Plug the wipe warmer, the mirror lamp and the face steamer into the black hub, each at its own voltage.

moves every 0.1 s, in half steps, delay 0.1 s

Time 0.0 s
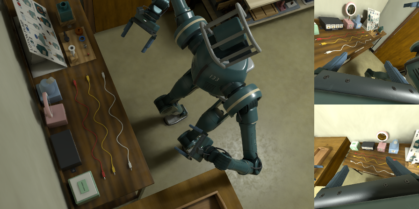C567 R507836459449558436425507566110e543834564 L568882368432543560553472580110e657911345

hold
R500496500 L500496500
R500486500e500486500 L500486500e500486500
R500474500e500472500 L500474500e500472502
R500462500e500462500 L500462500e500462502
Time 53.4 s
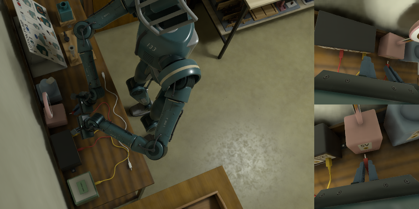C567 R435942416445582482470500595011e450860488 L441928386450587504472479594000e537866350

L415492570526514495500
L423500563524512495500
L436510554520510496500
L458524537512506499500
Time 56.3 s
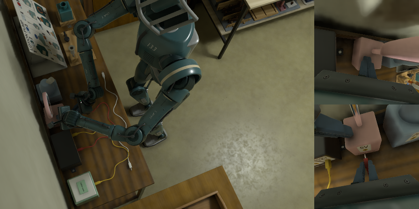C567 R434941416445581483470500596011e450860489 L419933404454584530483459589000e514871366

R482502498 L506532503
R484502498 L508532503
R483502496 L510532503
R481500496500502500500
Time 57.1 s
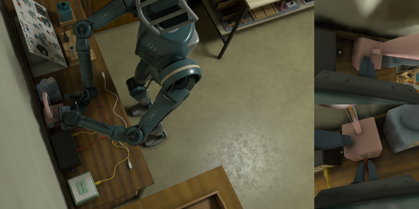C567 R428941415446582483471500596011e450860489 L419933404453583530483458589000e515871366

R463496496499500508500
R468494498499502508500
R465494496497502510500
hold
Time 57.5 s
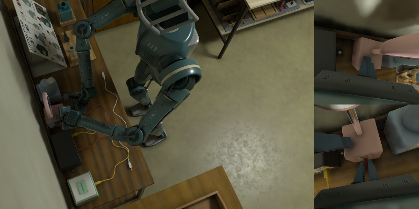C567 R427941415445582483471500596011e450860489 L419933404453583530483458589000e515871366

R469494495
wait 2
R475496497 L511532505
R479496496499502506500 L508532503
R488498497498502504500 L504532502
R496498498500502502500 L502532502
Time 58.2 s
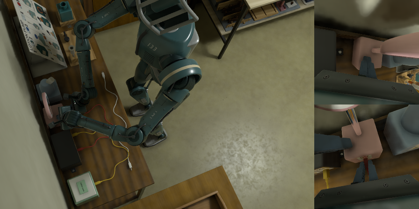C567 R427941415445581483470500596011e450860489 L419933404453583530483458589000e515871366

R500500498
R504500498500502500500
R504500500
hold
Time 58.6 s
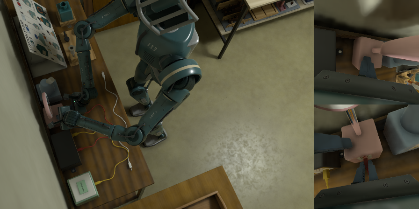C567 R427941415444581483471500596011e450860488 L419933404455584530482458589000e514871366

R504500500
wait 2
L502530502
L502528502
L502516500
L504504500
L507486495500498498500
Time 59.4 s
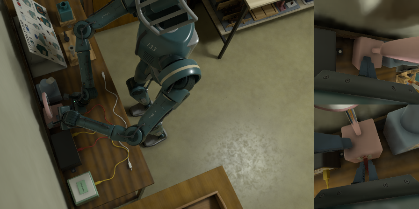C567 R427941415444581483471500596011e450860489 L419933404456585530482459589000e514871366

R504500500500500500516 L517468488498494498536
R502500500 L527464475496486498500
L540480465494478497500
R498494500 L550496458493470495500
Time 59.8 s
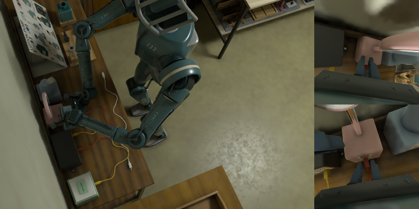C567 R427941415444581483471500596027e450860489 L424928400455586525475461589016e517869362

R500482500 L555502453491464493500
R504464502 L555504453491464493500
R509450505500502500509 L557504451491464493500
R515450512500510500500 L559504451491464493500
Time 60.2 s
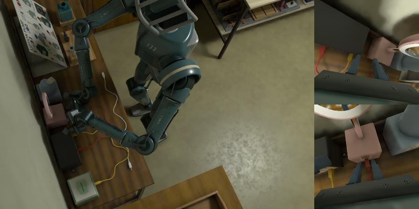C567 R428934415444581483472500596027e448856490 L437928389455589505448469580036e529868354

R526462517500518500500 L557504451489464493500
R533478524500526500500e501492492 L557504453489464495500
R538490530502532500500 L559506455491464495500
R540494532502536500500 L562506457491464493500
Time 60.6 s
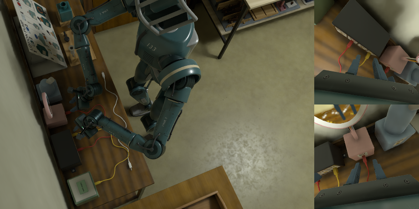C567 R434928420442581494490500599036e447854489 L450928379459590487428477565036e537867350

R540498532500536500500 L562506461491464493500
R537500538500538500500 L564508463491464493500
R533502543500538500500 L566510464491464493500
R531504543500536500500 L566508464489464493500
